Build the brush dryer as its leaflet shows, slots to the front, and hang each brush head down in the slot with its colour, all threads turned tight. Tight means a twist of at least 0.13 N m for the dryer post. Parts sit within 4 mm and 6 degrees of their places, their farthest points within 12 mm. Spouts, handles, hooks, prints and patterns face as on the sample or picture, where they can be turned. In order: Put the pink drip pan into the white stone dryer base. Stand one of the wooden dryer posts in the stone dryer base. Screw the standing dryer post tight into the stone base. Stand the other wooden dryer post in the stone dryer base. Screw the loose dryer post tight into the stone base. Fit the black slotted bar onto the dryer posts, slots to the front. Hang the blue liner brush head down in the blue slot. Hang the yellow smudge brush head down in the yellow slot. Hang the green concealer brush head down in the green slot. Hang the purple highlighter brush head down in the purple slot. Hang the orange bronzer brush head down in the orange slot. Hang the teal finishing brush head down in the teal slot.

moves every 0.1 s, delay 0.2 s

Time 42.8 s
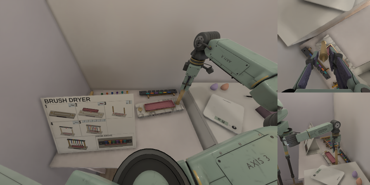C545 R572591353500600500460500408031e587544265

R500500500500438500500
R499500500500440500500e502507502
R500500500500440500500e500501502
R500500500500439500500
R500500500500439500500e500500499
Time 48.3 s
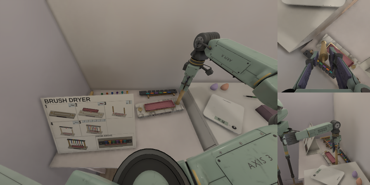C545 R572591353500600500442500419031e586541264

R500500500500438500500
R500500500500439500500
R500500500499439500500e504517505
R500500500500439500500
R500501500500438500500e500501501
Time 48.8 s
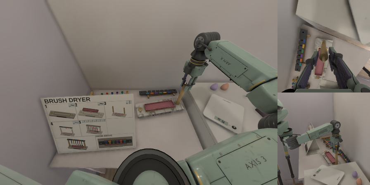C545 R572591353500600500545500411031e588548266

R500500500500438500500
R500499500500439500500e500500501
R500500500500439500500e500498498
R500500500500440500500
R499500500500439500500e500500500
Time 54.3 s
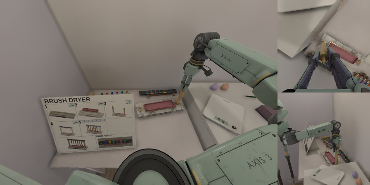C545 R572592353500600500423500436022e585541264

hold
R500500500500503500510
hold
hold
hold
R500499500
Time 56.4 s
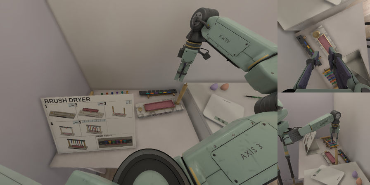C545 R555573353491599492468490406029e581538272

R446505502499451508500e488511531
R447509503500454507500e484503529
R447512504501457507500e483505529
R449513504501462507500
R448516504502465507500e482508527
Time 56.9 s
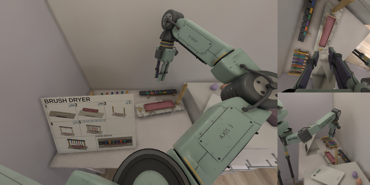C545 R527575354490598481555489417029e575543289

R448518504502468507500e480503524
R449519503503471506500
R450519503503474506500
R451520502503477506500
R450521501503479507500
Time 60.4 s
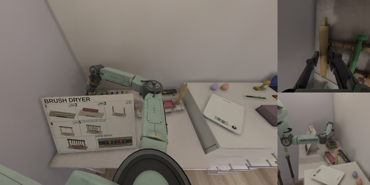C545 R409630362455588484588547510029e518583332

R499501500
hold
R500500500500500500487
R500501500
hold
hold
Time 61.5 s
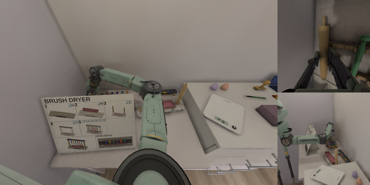C545 R409632362455588484588547510022e517584332

hold
hold
hold
hold
hold
R500495500
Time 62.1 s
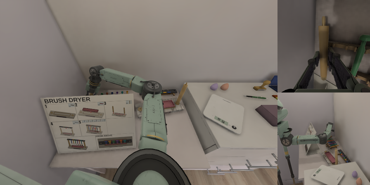C545 R409632362455588484588547510022e517584332

R500487500
R500477500501499500500
R501471501503498500500
R507465505512493499500
R513462510522487498500
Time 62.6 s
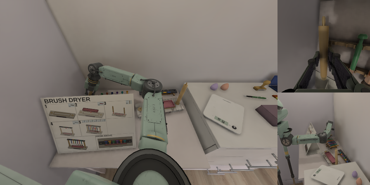C545 R409625362455588484588547511022e517581332

R520462513530482496500
R525464514533478495500
R532468513534475493500
R538472511534474491500
R544477509532474489500
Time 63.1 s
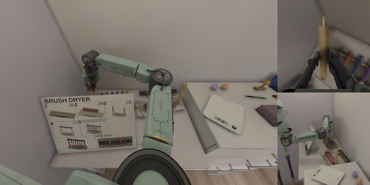C545 R418606367461591515580526555022e525566330

R548483507528474488500
R553491505524475487500
R554497502520477488500
R553502498516480489500
R554506496513482490500
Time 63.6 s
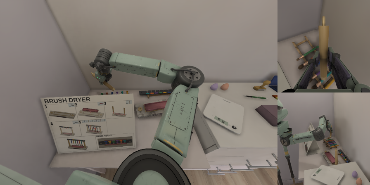C545 R443597371464583544545474586022e548557319

R552507493510485492500e546516464
R551508491509487494500e543520461
R551509489508488496500e542520455
R550509487506490498500
R550508484506492500500
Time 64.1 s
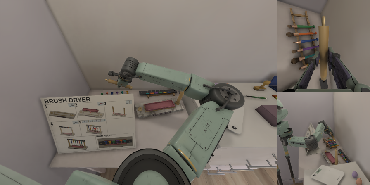C545 R471600368462577551513450586022e574563300

R549506482506493502500
R549504480507495505500
R547502478506498508500
R546500475507501511500
R545497473508503515500
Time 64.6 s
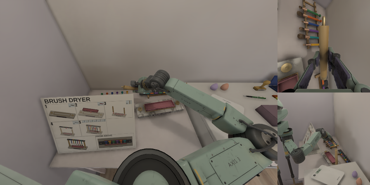C545 R497604358452568555505440580022e592578270

R542494470507506521500
R537491468506509527500
R526490468502512533500
R513492471496511538500
R497498475489508540500
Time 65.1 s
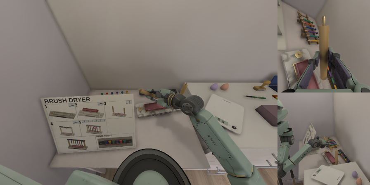C545 R519601342439539569537438569022e590607227

R485503478483504541500
R478507484482501534500
R479509491485499524500
R483509499491498512500
R488507505
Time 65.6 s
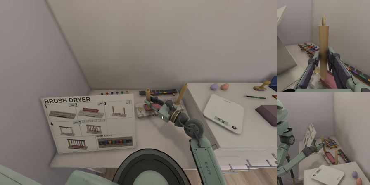C545 R515601331430512571570491571022e570630206

R494504505
R499502502500500500500
hold
R500500500
hold
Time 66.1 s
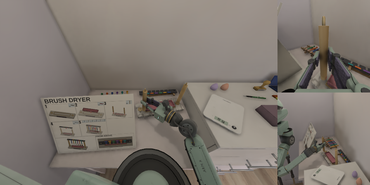C545 R511603332428510569569500572022e570631208

R497500503
R493501507
R489501511
R487502513500501500500
R489503510
R492505506
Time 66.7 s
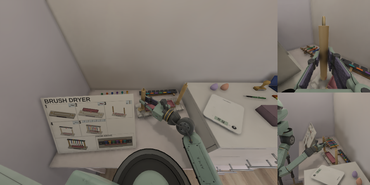C545 R508604335428511569569500572022e573630211

R497506503
R499507501
R500508500
R500507500
hold
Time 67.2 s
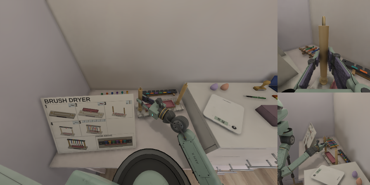C545 R504607338429510570570500571022e574630214

R500501500
hold
hold
R500501500500500500524
hold
R500500500
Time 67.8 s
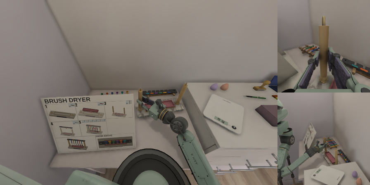C545 R505608338429510570570500571022e573631214

hold
hold
hold
R500498500498500498500
R500494501495500495500e517482509
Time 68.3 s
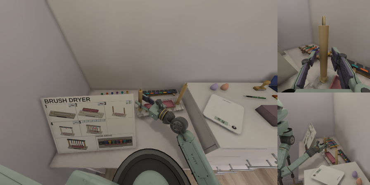C545 R505608338429511570570500571046e573631214

R499490501491500491500e531463518
R499485501487500487500e542441527
R499482501485500484500
R498483501484500483500
R498486501483500483500
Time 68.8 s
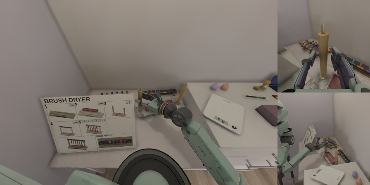C545 R504603339432532566570500572046e585615221

R499488501484500484500
R500489501484500484500
R500491500484500483500
R500491501484499483500
R499492501484499483500
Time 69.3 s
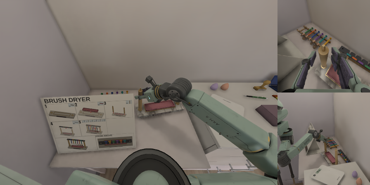C545 R504596339448569550570500572046e596576241

R499492501484496482500
R499493500486491481500
R499494500487485480500e479474547
R499496500488480480500e480489550
R500497501489475481500
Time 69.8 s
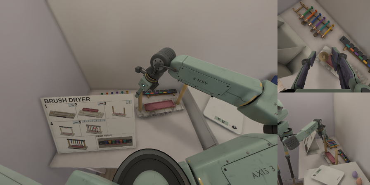C545 R504592339472593524563498578046e589548263

R500498501490472481500
R500498501493466485500
R500499500497456491500
R501501500499450496485
R500500500500448498500
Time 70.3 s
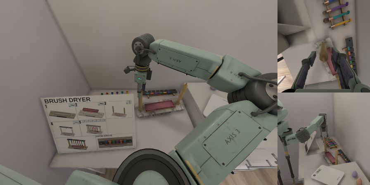C545 R503590340498600501513500599046e577542285

R499500500500454499500
R499500500500467500500e500510506
R500501500500480500487e500500500
R501500500500491500500
R500500500500497500500
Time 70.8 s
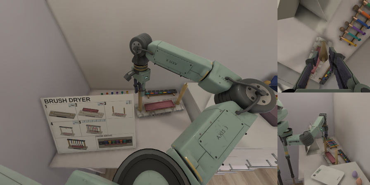C545 R503590339500600500440500580030e577551292

hold
hold
R500500501500513500495
R500500501500527500500
R500500500500543500500
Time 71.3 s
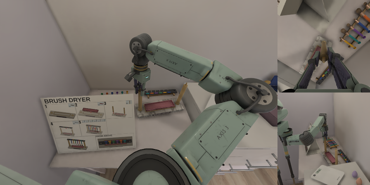C545 R503591339500600500437500578022e577551291

R500500500500554500500
R500500500500560500500e498485492
R500500500500561499500e499492496
R500500500500561499500e499497499
R500500500500561500500e500502501
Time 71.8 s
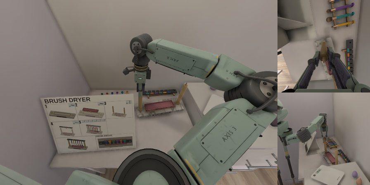C545 R503591340499600500521500598022e576542287

R500500500500560500500e499498500
R500500500500560500500e499498500
R500500500500561500500e500503502
R500500500499562500500e500502502
R500500500499562500500e500501501
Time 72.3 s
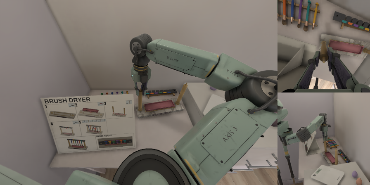C545 R503591340500600500597500525022e576542287

R500500500500561500500e500500500
R500500500500561500500e500499499
R500500500500560500500e500500500
R500500500500560500500e500500500
R500500500499559500500e500498499
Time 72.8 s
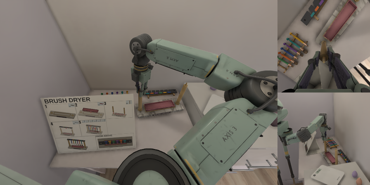C545 R503591340500600500564500424022e576542287

R500500500500550500500
R500500500500534500510
R500500500500506500509e500500500
R500500500500477500500
R500500500500456500500
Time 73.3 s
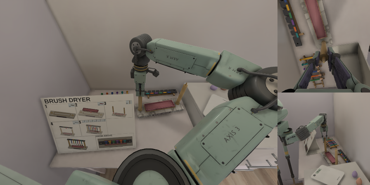C545 R503591340500600500488500401025e575539285

R500500500500445500500
R500500500500440500500e502528515
R500500500500440500500e501515508
R500500500500438500500e500507504
R500500500500440500500e499499500
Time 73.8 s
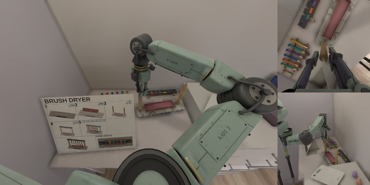C545 R503591340499600500569500428031e577549290

R500500500500440500500e499495498
R500500500500439500500e500499500
R500500500500438500500e500498499
R500501500500439500500e500500500
R500500500501439500500e500500500
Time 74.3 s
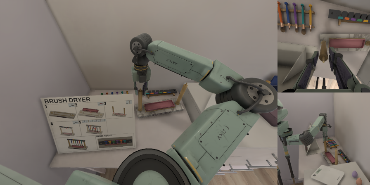C545 R503591340500600499596500529031e577550291

R500500500500438500500e501501500
R500500500500439500500e500502501
R500500500500439500500e500499499
R500500500500439500500e500502501
R500500500500439500500e500500500
